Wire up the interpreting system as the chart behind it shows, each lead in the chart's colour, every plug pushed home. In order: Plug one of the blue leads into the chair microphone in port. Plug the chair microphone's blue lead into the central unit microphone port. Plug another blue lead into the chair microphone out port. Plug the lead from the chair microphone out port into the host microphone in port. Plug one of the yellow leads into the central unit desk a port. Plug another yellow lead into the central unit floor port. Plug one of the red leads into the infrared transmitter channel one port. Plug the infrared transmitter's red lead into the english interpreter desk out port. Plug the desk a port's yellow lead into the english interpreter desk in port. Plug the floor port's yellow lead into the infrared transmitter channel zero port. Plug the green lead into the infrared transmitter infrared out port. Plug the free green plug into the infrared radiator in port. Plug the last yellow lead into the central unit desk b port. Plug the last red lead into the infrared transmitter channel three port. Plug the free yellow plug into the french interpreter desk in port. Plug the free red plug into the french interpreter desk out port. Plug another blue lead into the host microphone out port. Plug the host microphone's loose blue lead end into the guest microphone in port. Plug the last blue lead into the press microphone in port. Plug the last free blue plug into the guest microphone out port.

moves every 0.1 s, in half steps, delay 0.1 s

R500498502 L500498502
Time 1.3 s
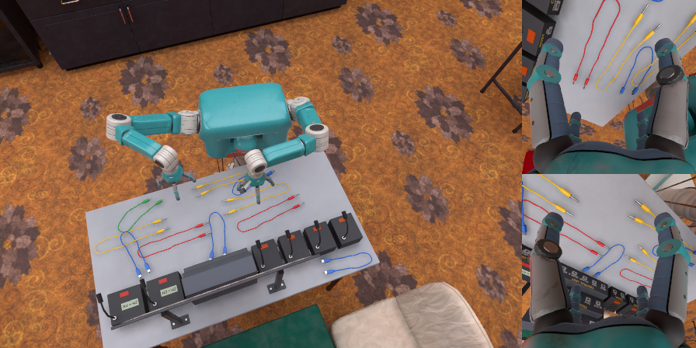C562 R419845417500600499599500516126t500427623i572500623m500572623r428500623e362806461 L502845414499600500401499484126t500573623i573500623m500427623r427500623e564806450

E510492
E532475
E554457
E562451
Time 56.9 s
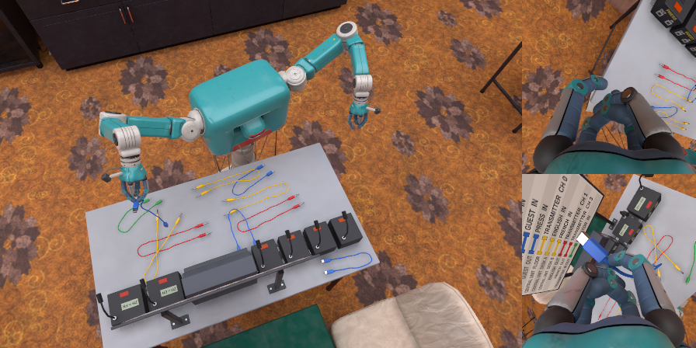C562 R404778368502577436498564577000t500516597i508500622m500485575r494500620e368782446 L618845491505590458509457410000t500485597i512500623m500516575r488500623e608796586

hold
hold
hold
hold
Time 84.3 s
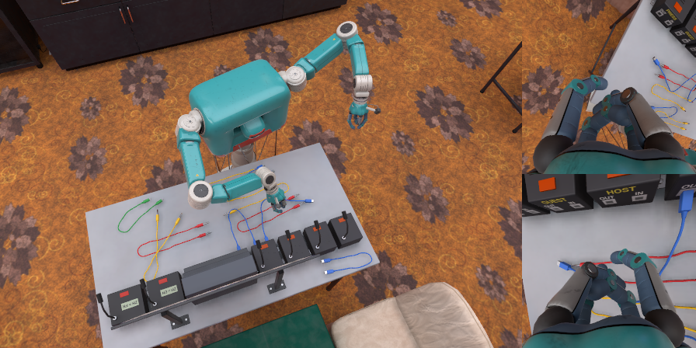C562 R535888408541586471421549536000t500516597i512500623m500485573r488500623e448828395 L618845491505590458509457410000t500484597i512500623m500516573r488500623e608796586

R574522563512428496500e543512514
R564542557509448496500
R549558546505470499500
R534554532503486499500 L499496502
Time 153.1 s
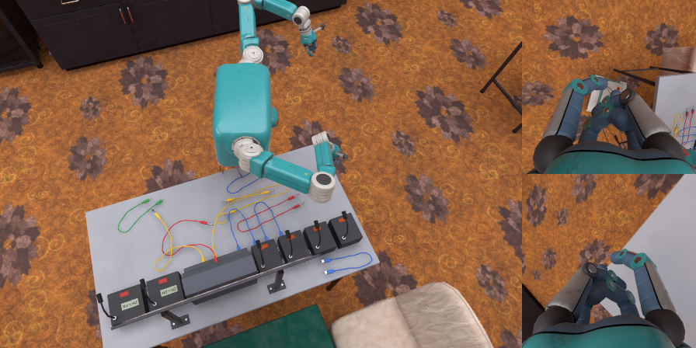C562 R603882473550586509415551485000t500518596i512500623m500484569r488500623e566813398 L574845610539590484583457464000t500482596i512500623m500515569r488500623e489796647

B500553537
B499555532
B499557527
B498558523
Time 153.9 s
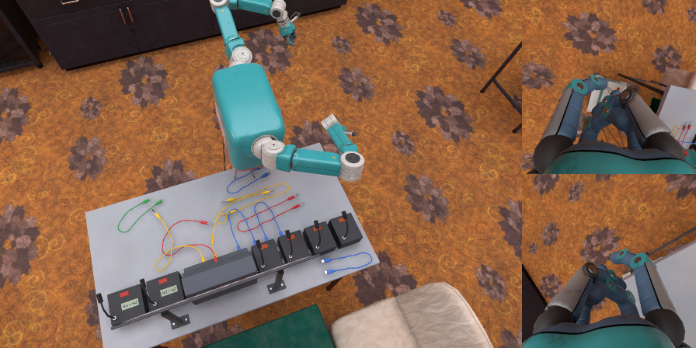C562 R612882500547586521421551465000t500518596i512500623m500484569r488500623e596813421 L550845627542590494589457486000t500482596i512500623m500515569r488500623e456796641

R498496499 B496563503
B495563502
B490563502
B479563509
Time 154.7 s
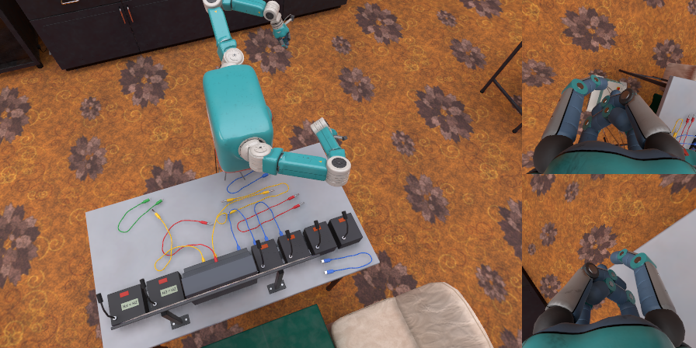C562 R597882493547586520420551468000t500517596i512500623m500484569r488500623e582813415 L539845622542590493589457483000t500482596i512500623m500515569r488500623e448796639

B435556525
B435555525
B440554525
B447553525
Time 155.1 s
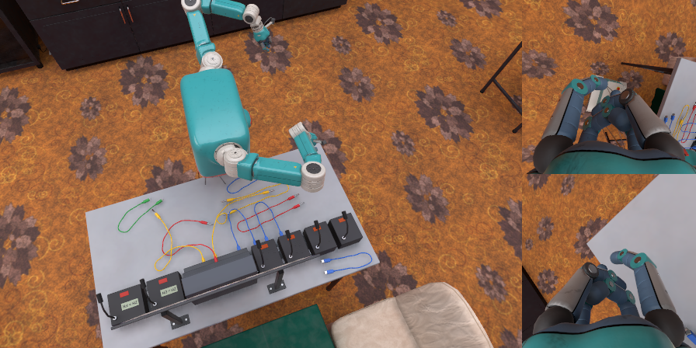C562 R572882487547586520420551468000t500518596i512500623m500484569r488500623e558813409 L514844615542590493589457483000t500482596i512500623m500515569r488500623e423796633

B457552525
B470552525
hold
B493552521
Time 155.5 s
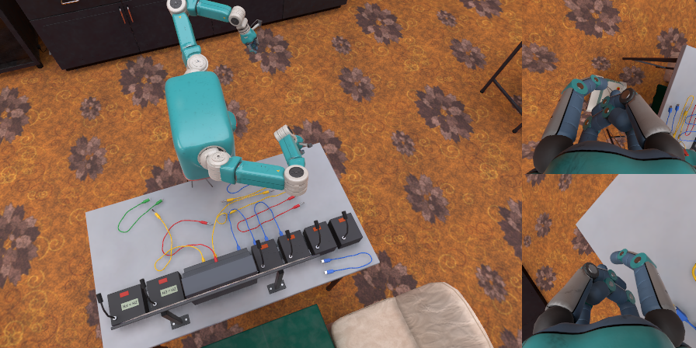C562 R558881484547586520421551468000t500517596i512500623m500484569r488500623e542813405 L500844612542590493589457483000t500482596i512500623m500516568r488500623e407796629

L503500505 B496552504
R501498498 L501498498 B497552477
L498494491 B496552473
L499496498 B496550475
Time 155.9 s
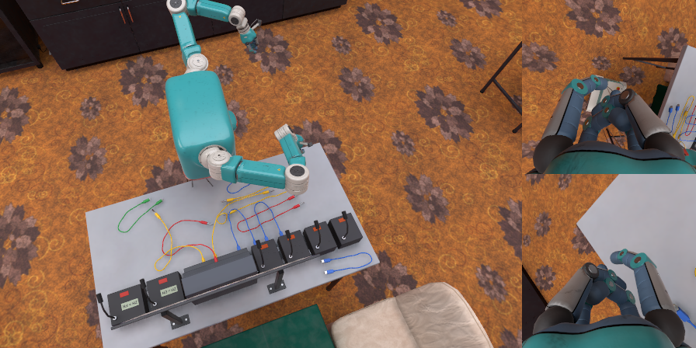C562 R559882483547586519420551468000t500518596i512500623m500484569r488500623e542813406 L501844612542590492589457483000t500482596i512500623m500515569r488500623e406796629

R500498502 B496548473
B496548461
R499498496 B495547449
Rm500500507 L501496496 B494545449
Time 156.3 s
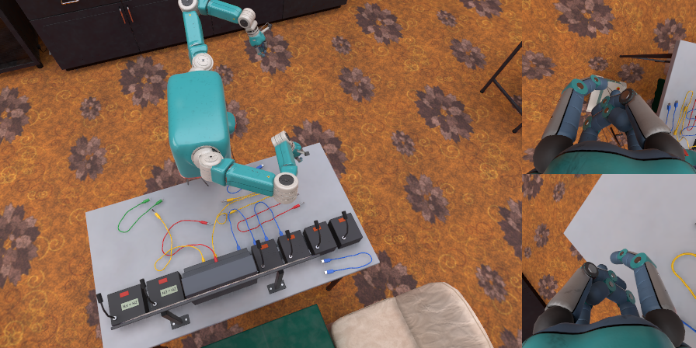C562 R555882470549586513417551478000t500518596i512500623m500484569r488500623e531813396 L514845605541590487586457472000t500482596i512500623m500516569r488500623e420796632

L500498500 B494543450
B494541442
R500498498 B494539436
B494537433
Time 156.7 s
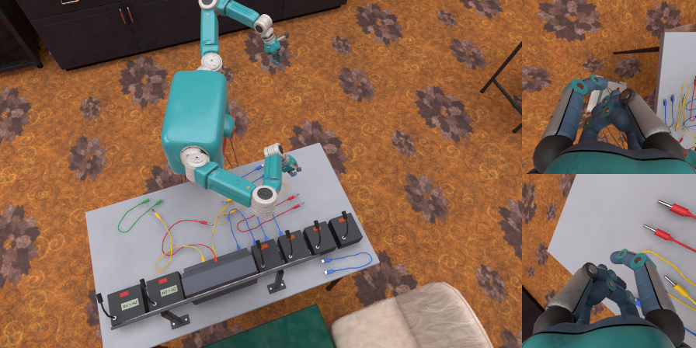C562 R548882450551586504414551494000t500517596i512500623m500484569r488500623e510813382 L533844590538590480579457457000t500482596i512500623m500515569r488500623e444796635

L500498500 B494534434
B494532431
R500498498 B495529428
B496527427
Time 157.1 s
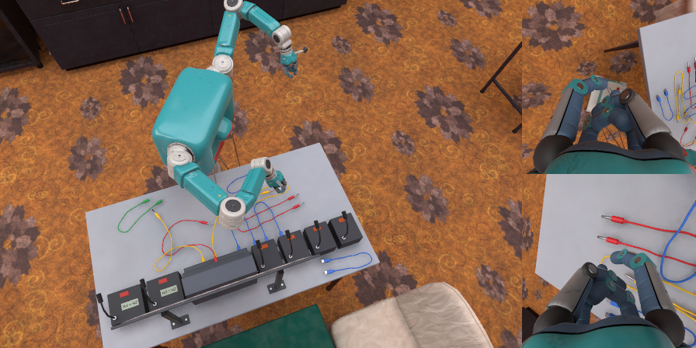C562 R533882428550586492415551514000t500518596i512500623m500484569r488500623e481813370 L550845567532590472567457440000t500482596i512500623m500515569r488500623e475796631

L500498500 B496525423
B497522418
B498520420
B498518419
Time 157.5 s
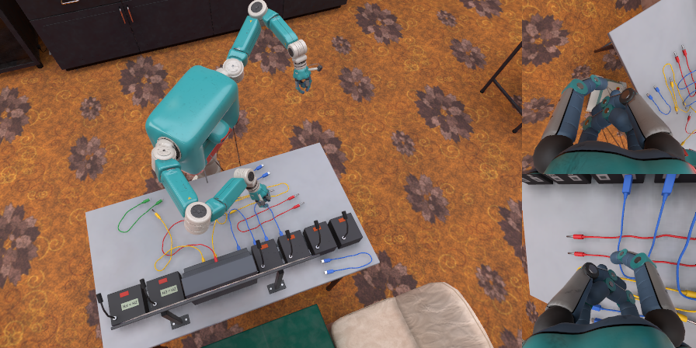C562 R514882409547586481420551533000t500517596i512500623m500484569r488500623e450813365 L563844541525590465552457426000t500482596i512500623m500516568r488500623e505796621

R500498500 L500498500 B499515419
B500513423
B501511424
B501509426
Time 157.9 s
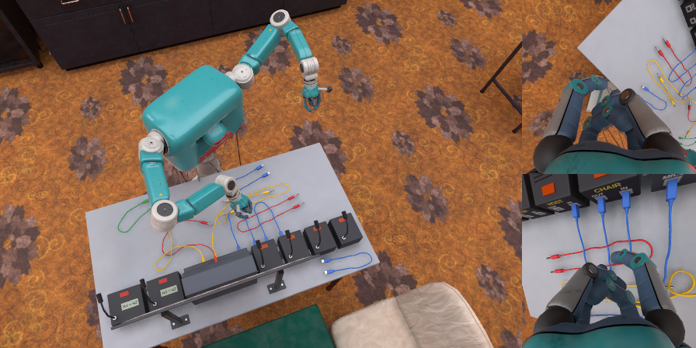C562 R491882395542586471430551550000t500518596i512500623m500484569r488500623e419813367 L570844512516590461533457416000t500482596i512500623m500515569r488500623e531796603

B501507432
B502505438
L499498502 B503503444
B503502447
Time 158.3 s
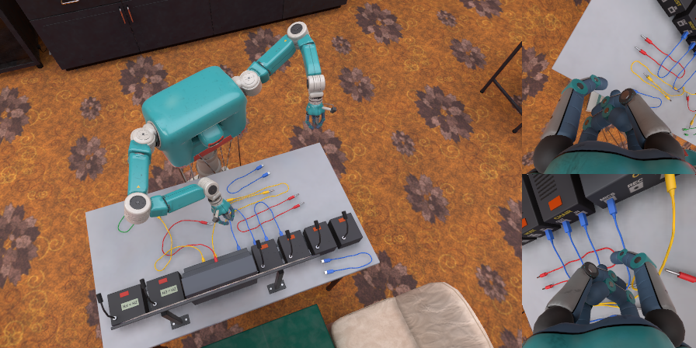C562 R471882388535586463441551562000t500518596i512500623m500484569r488500623e394813375 L570844488508590458517457411000t500482596i512500623m500516569r488500623e551796583

B503501452
B503499460
B502498467
B501497474
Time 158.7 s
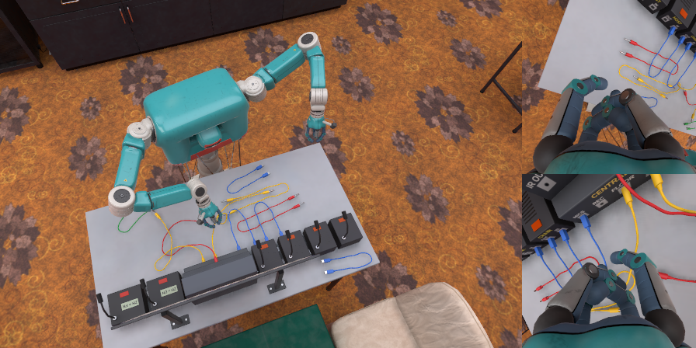C562 R457882384530586459450551570000t500517596i512500623m500484569r488500623e378813381 L568844470503591458505457410000t500482596i512500623m500515569r488500623e562796567

B501496481
R501496503 B501495488
L499496506
R501496503
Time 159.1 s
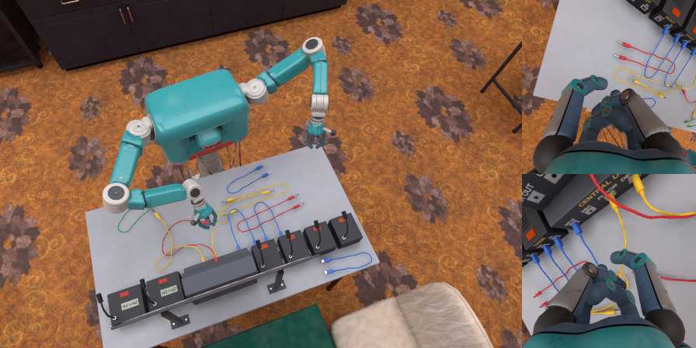C562 R453882383528586458453551572000t500518596i512500623m500484569r488500623e372813385 L568845463501591458501458409000t500482596i512500623m500516569r488500623e566796559

hold
hold
hold
R481508511 B500500500
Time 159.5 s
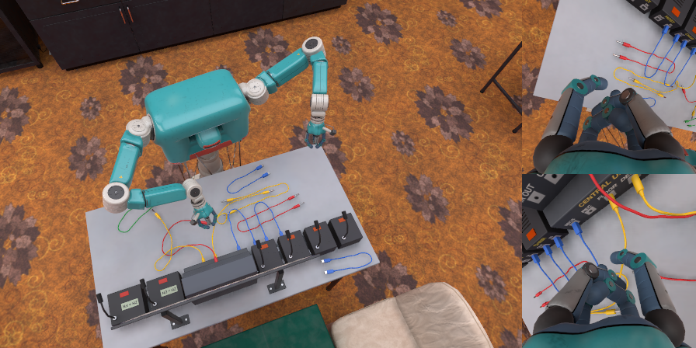C562 R453882383528586457453551572000t500517596i512500623m500484569r488500623e372813385 L568844464501590457501457410000t500482596i512500623m500516568r488500623e566796560

R465518523500498500500
R452524526500482500500
R450528527500464500500
R452528526500446500500e422500516
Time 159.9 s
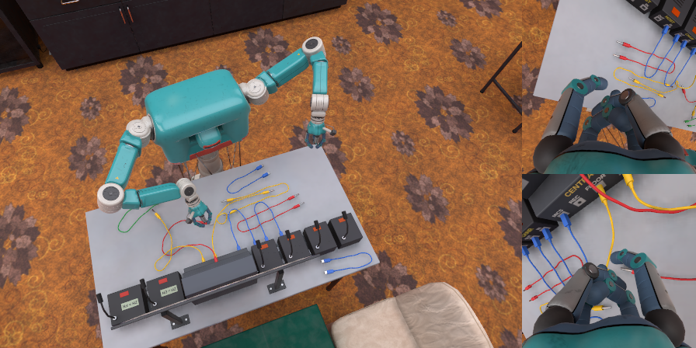C562 R445886387532586460447551567000t500518596i512500623m500484569r488500623e366815386 L568844464501590457501457410000t500482596i512500623m500515569r488500623e566796559

R455528525502436501500e422488521
R458528522502432501500e432486523
R461530522500434500500e446484521
R461534522500448500500m500500507
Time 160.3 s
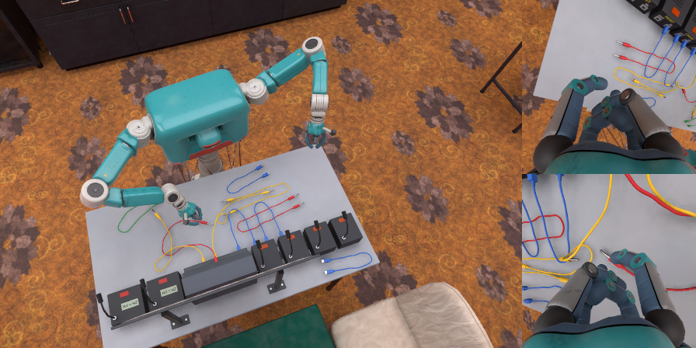C562 R436893393546586479421550536000t500518596i512500623m500484569r488500623e350814390 L568844464501590457501457410000t500482596i512500623m500516568r488500623e566795559

R461538522500464500500
R466536521500480500500
R474528517
R485516508
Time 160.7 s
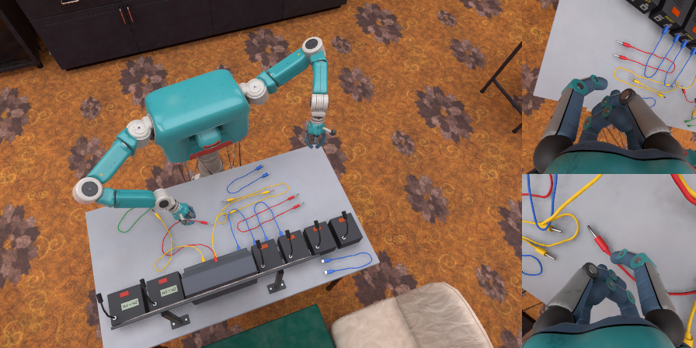C562 R428901397549586490415550517000t500517596i512500623m500484569r488500623e343815393 L568844464501590457500457410000t500482596i512500623m500515569r488500623e566796559

hold
hold
hold
hold
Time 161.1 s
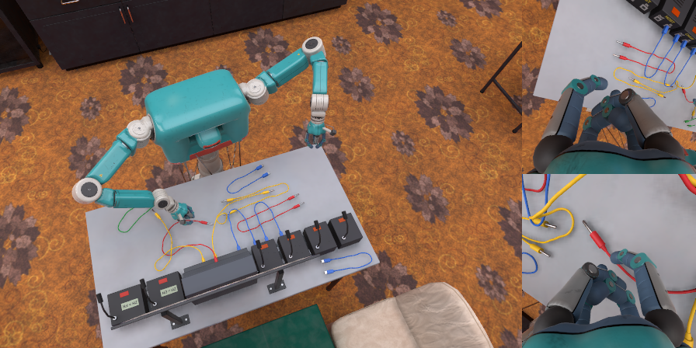C562 R427903398549586490415550517000t500518596i512500623m500484569r488500623e341816393 L568844464501590457500457410000t500482596i512500623m500516569r488500623e566796559

R514512504502502501500
R527528508
R532538508502502501500
R528542506e535544486
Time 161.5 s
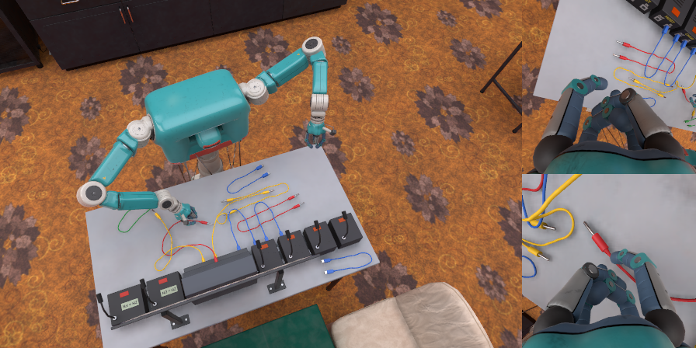C562 R431907399549587490415550518000t500517596i512500623m500484569r488500623e345820392 L568844464501590457501457410000t500482596i512500623m500516568r488500623e566796559

R515538505500502500500e521538492
R505530503e510530498
R499516502e504516500
R499504502
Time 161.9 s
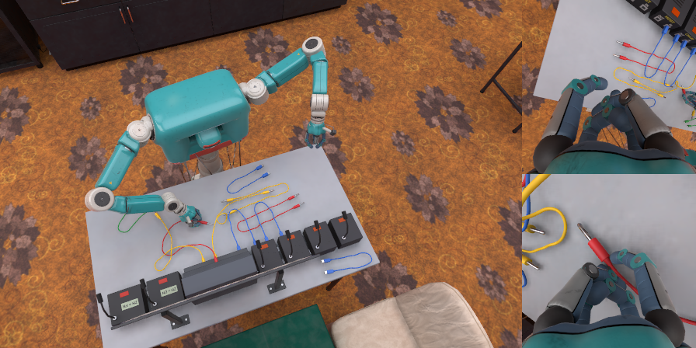C562 R434915399549587490415550519000t500518596i512500623m500484569r488500623e350828390 L568844464501590457501457410000t500482596i512500623m500515569r488500623e566795559

hold
Ri501500501
hold
R499500502497500501500
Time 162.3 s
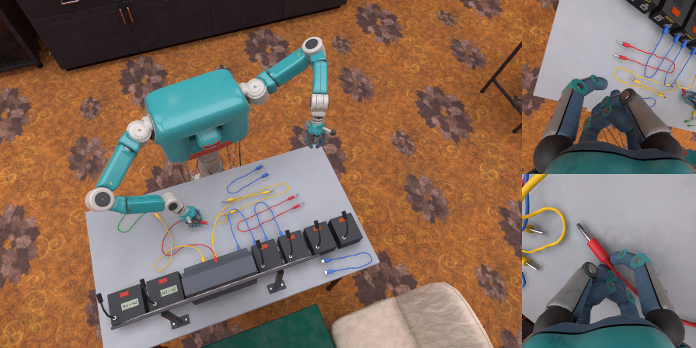C562 R434915399549587490415550519000t500518596i511500623m500484569r488500623e350828390 L568844464501590457500457410000t500482596i512500623m500516568r488500623e566796559

R499500502496500500500i502500502
Ri503500501
hold
Ri504500501
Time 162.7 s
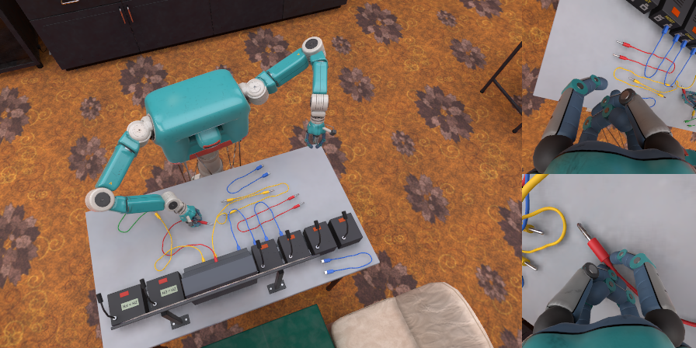C562 R434915399549586488415550518000t500518596i511500623m500484569r488500623e350829390 L568844464501590457500457410000t500482596i512500623m500516568r488500623e566796559

hold
Ri492500498r508500499
R498500499i486500492r514500492
hold
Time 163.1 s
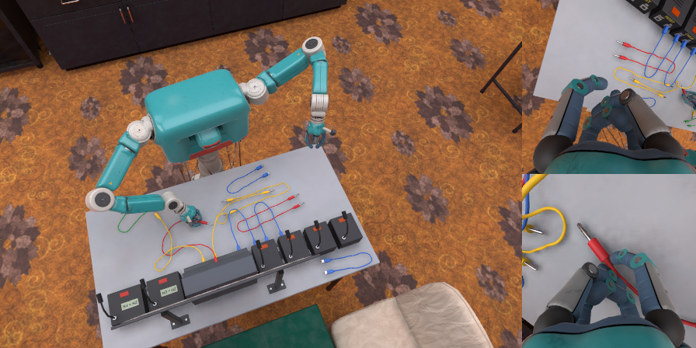C562 R434915399549586488415550518000t500518596i510500623m500484569r491500622e350829390 L568844464501590457500457410000t500482596i512500623m500516568r488500623e566796559

Rr513500492
Rr513500492
Rr513500492
hold
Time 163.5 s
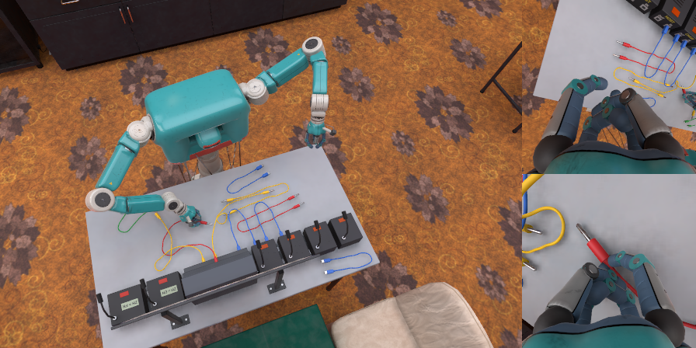C562 R434915399549587488415550518000t500517596i508500621m500484569r493500621e350829390 L568844464501590457500457410000t500482596i512500623m500516568r488500623e566796559

hold
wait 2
R495472497
R486444493499502502500
R473422487500510500500e467434513 Le500500500
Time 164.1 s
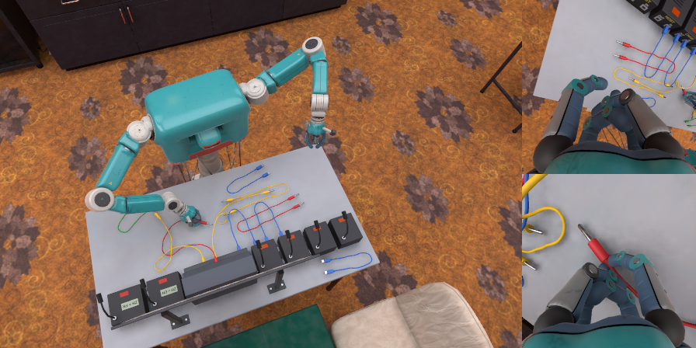C562 R434913399549587488415550518000t500518596i508500621m500484569r493500621e349828390 L568844464501590457500457410000t500482596i512500623m500516568r488500623e566796559

R459412479500522500500
R437422464500538500500
R416442447500552500500
R404466437501556498500e426470558
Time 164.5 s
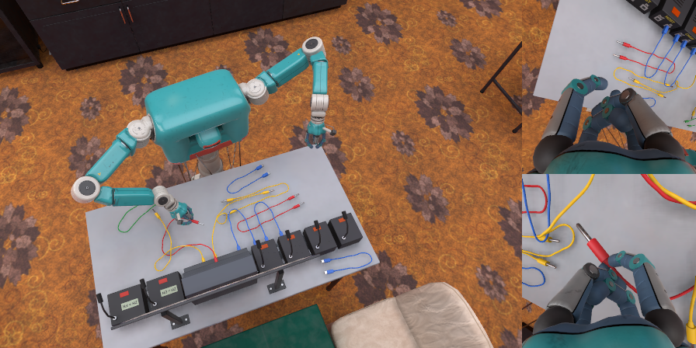C562 R425897393546587480419550532000t500517596i508500621m500484569r493500621e338814396 L568844464501590457501457410000t500482596i512500623m500516568r488500623e566796559

R400486435501558498500e437476554
R399496433500558500500
R400502431498558499500
R408514423498558499500
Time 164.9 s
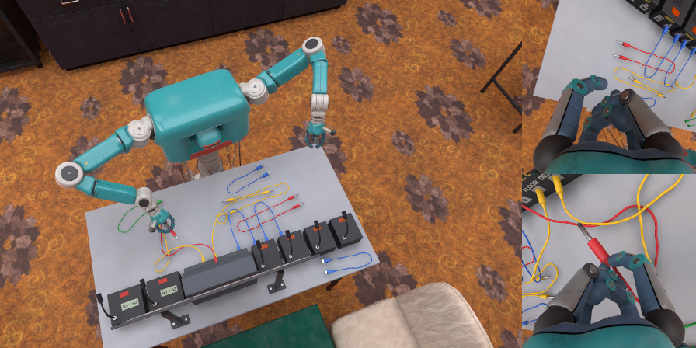C562 R403892379534586463441550563000t500518596i508500621m500484569r493500621e323809408 L568844464501590457500457410000t500482596i512500623m500516568r488500623e566795559

R423530420500554500500
R454548423499538502500
R486560431499522502500e535536459
R503556451e539532459
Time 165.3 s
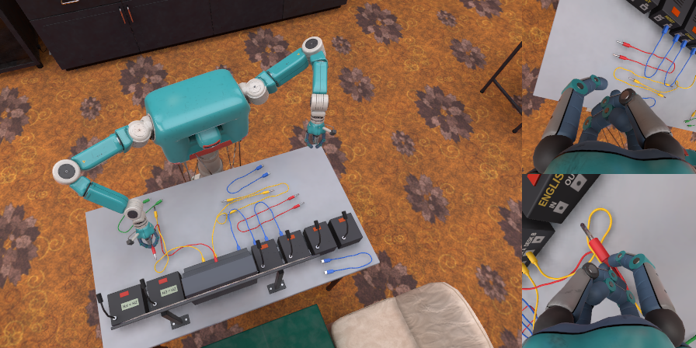C562 R387899362519586453468551580000t500518596i508500621m500484569r493500621e321811409 L567844464501590457500457410000t500482596i512500623m500516568r488500623e566795559

R508538468
R505518485498500499500
hold
hold
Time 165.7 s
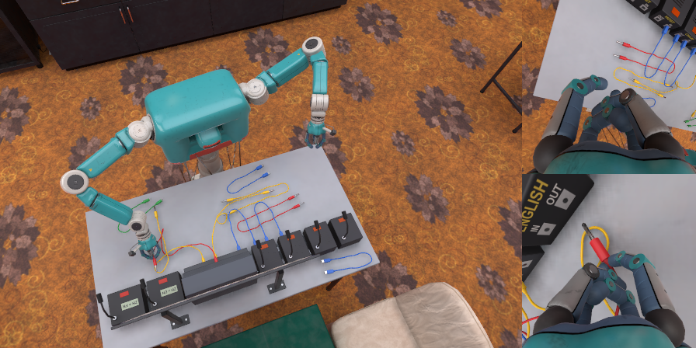C562 R387908354517586452471551581000t500517596i508500621m500485569r493500621e327817403 L568844464501590457501457410000t500482596i512500623m500516568r488500623e566795559

hold
hold
hold
hold
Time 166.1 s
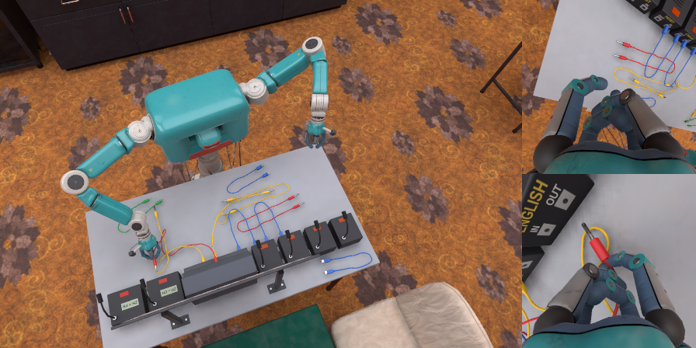C562 R388908354517586452472551581000t500518596i508500621m500484569r493500621e327817403 L568844464501590457501457410000t500482596i512500623m500516568r488500623e566795559

R503502484488496497500
R507506466479494492500
R508504464484496492500
R507500470491498496500
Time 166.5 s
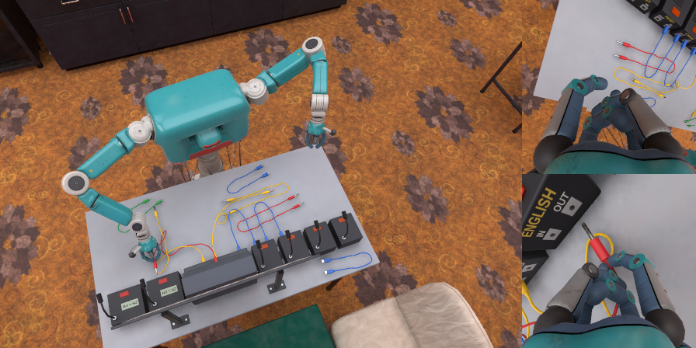C562 R388909350520582446471558576000t500518596i508500621m500484569r493500621e327819403 L568844464501590457500457410000t500482596i512500623m500516568r488500623e566795559

R504498482
hold
hold
hold
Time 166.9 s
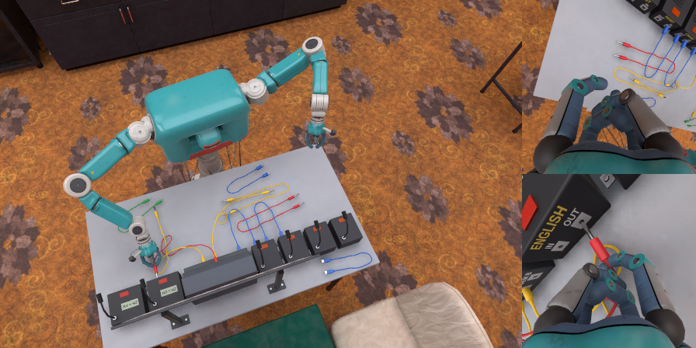C562 R389910346522579443471561574000t500517596i508500621m500484569r493500621e328821402 L568844464501590457500457410000t500482596i512500623m500516568r488500623e566795559

R500496500502498501500
R501496498
R501496494502498501500
R503498495
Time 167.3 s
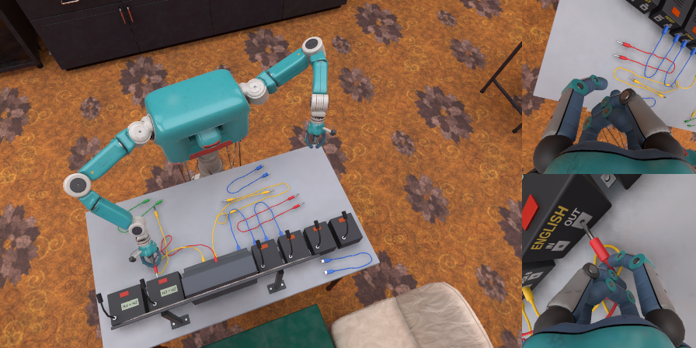C562 R390909345522580444471561574000t500518596i508500621m500484569r493500621e328821402 L568844464501590457500457410000t500482596i512500623m500516568r488500623e566795559

R503498493
R503498495
R501498494
R501498494
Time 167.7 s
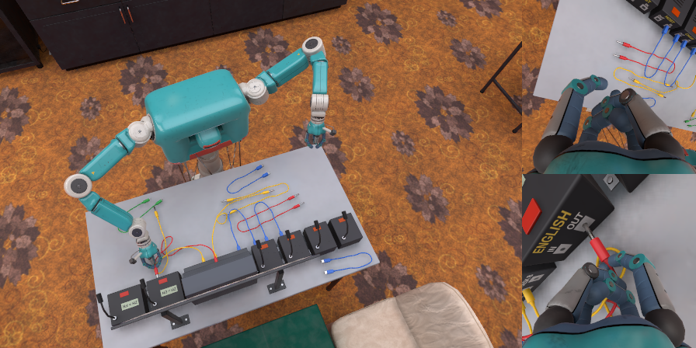C562 R390909344522580444470560574000t500518596i508500621m500484569r493500621e329821401 L568844464501590457500457410000t500482596i512500623m500516568r488500623e566795559

R502498496
hold
hold
hold
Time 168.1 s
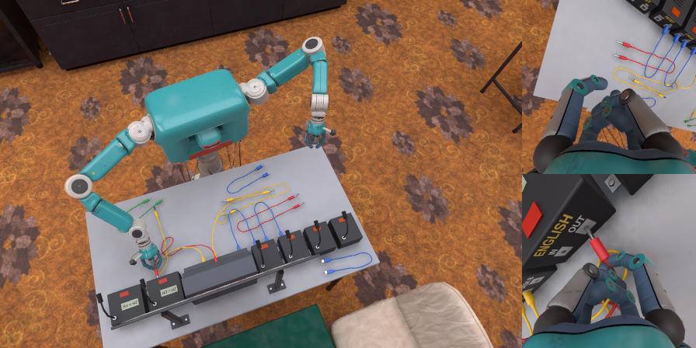C562 R391910343522580444470560574000t500517596i508500621m500484569r493500621e330821400 L568844464501590457501457410000t500482596i512500623m500516568r488500623e566795559

R502496490
R507496481
R509496476
R510496474e519498489
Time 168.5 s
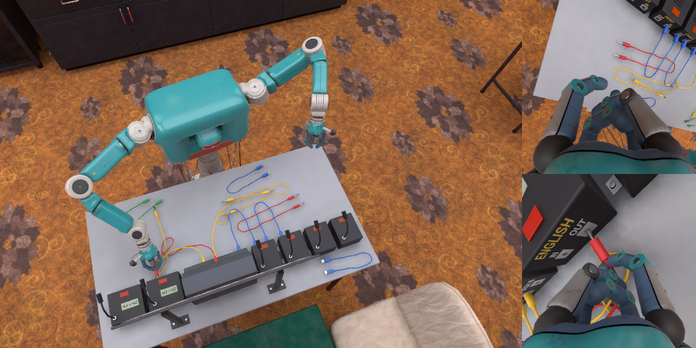C562 R391910341522580444470560574000t500518596i508500621m500484569r493500621e331821400 L567844464501590457500457410000t500482596i512500623m500516568r488500623e566795559

R509496476e518496491
R512492475
R510496474
R511494472
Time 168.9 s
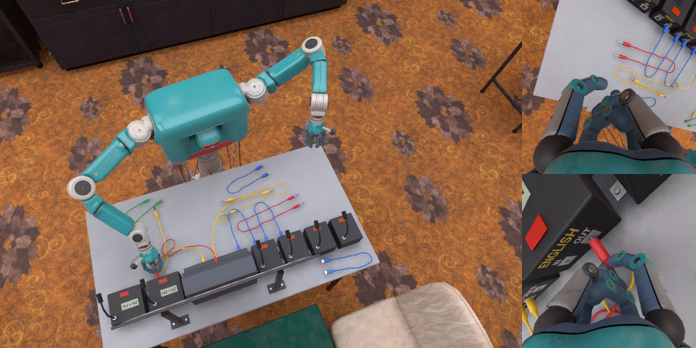C562 R392910339522581445470559575000t500518596i508500620m500484569r493500620e333821398 L567844465501590457500457410000t500482596i512500623m500516568r488500623e566796559

R509494476
R511494472
hold
hold
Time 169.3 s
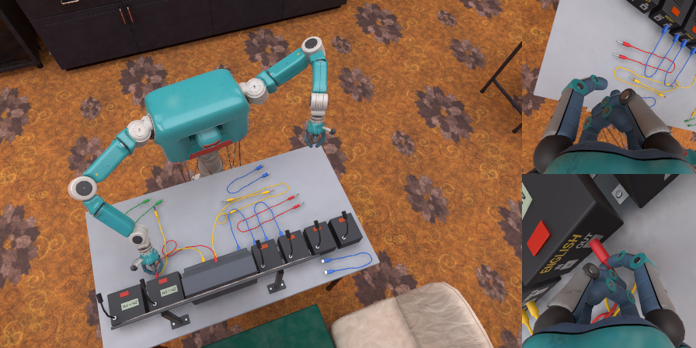C562 R392910337522581445470559575000t500517596i508500620m500485569r493500620e335821397 L567844465501590457500457410000t500482596i512500623m500516568r488500623e566796559

R509492480
R509492486
R506494492
R504494497
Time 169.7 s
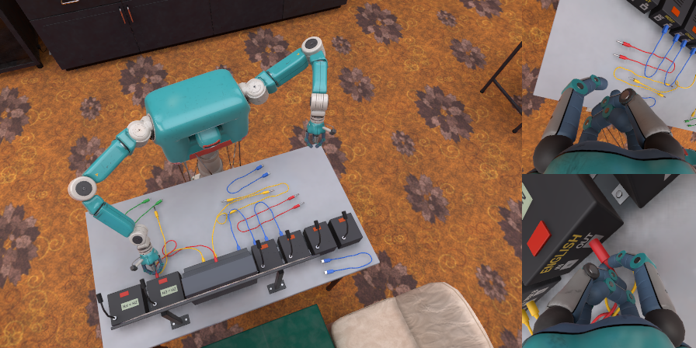C562 R392910337522581445470559575000t500518596i508500620m500484569r493500620e334821397 L567844464501590457500457410000t500482596i512500623m500516568r488500623e566796559

R503494499
hold
hold
Ri504500499r496500500
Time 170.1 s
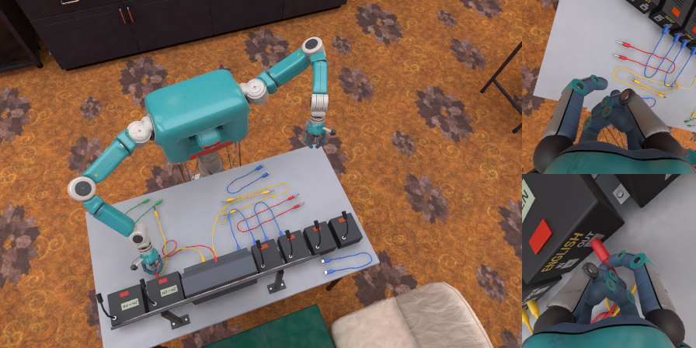C562 R392910338522580444470560574000t500518596i508500620m500484569r493500620e333821398 L568844464501590457500457410000t500482596i512500623m500516568r488500623e566796559

R502496496i507500500r493500500
hold
Ri507500499r493500500
Ri501500501r497500502
